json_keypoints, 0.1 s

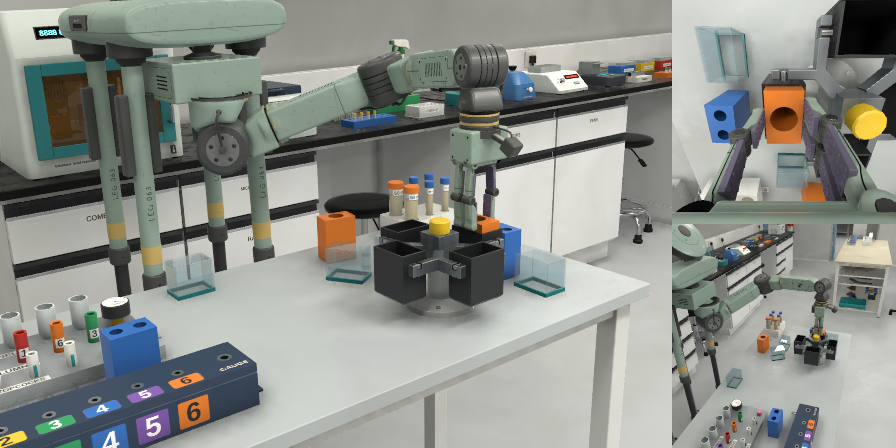R 776 187 940, -1 0 -100, -1 -100 0, 41. Base. Camera 1644 -695 1302, -79 54 -29, 57 82 -4
{"arm": {"points": [777.1, 187.1, 1059.8, 776.6, 217.8, 939.8, 776.2, 156.3, 939.8]}, "base": [0.0, 0.0, 0.000]}

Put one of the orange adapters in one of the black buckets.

{"arm": {"points": [777.6, 187.6, 1058.7, 776.7, 223.1, 938.6, 776.3, 151.2, 938.8]}}
